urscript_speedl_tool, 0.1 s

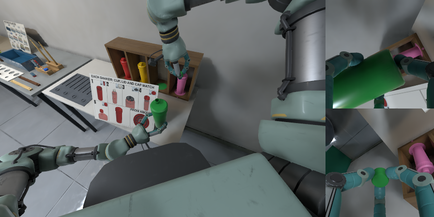R 74 282 410, 32 94 8, 2 -9 100, 20, tips 0 -17 145, 16 9 145, -16 9 146. L -10 470 280, 80 1 60, 1 100 -3, 56, tips 0 32 145, 32 -18 146, -34 -21 146. Base. Head -15 52. Camera 1437, 0 79 61, 100 0 0

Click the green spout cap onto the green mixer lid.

speedl(in_tool([0.132, -0.171, -0.078, 0.10, 0.49, -0.27]), a=5) # right
rq_move(245) # right
set_thumb([0.000, 0.000, 0.000]) # right
set_index([0.000, 0.000, 0.000]) # right
set_middle([0.000, 0.000, 0.000]) # right
speedl(in_tool([0.000, 0.000, 0.000, 0.00, 0.00, 0.00]), a=5) # left
rq_move(181) # left
set_thumb([0.000, 0.000, 0.000]) # left
set_index([0.000, 0.000, 0.000]) # left
set_middle([0.000, 0.000, 0.000]) # left
set_base([0.000, 0.000, 0.00])
set_head([0.00, 0.00])
